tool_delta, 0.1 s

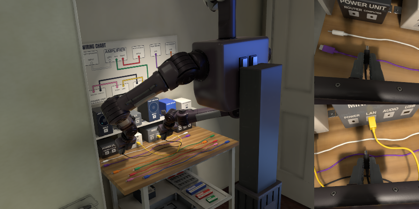R -7 651 1521, -26 83 50, 87 -1 49, 10. L -249 652 1362, -36 82 44, 78 0 63, 10. Base. Camera 1565, -2 27 96, 100 7 0

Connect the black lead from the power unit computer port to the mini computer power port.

R514481526506501493490 L514500524494500508490 B500500500
